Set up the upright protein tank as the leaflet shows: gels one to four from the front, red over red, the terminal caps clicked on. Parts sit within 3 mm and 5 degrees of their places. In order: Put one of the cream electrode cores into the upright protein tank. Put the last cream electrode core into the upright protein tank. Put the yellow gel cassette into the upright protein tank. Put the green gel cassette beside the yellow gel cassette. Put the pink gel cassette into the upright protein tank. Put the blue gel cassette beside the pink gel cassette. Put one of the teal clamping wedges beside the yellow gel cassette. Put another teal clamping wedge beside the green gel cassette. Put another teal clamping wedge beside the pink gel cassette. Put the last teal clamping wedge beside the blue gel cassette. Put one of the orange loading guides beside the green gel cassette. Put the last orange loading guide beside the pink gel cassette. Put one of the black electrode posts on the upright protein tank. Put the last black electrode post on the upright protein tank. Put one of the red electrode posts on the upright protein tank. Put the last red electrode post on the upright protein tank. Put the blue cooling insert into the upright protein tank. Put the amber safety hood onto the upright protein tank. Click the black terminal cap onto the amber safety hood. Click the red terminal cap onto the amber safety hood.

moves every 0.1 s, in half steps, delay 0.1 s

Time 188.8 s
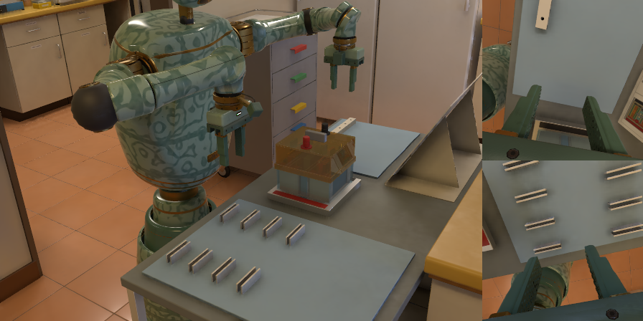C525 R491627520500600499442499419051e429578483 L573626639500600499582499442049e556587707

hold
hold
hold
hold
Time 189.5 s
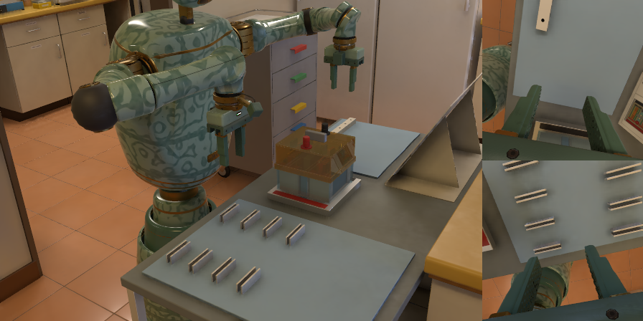C525 R491627520500600499442499419051e429578483 L573626639501600500582499442049e556587707

done
